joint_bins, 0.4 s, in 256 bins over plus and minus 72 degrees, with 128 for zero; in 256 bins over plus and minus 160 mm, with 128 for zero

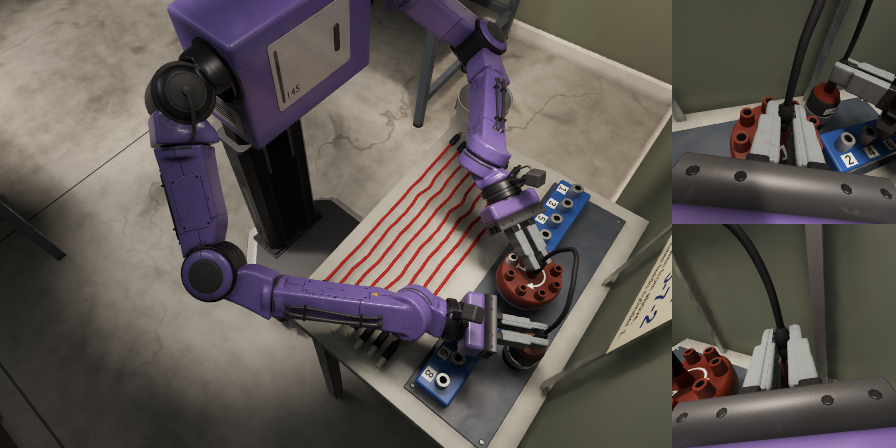R joints 44 33 125 80 13 5 37, 717 -97 134, 84 54 -8, 54 -84 0, 14. L joints 49 30 114 99 -11 53 45, 646 20 134, 87 -35 -35, -38 -93 0, 14. Torso joints 785. Base. Camera 645 -455 867, -37 34 -86, 73 69 -4

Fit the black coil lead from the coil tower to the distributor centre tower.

133 125 121 117 132 124 131 0 125 127 130 126 125 126 129 0 126 128 128 128
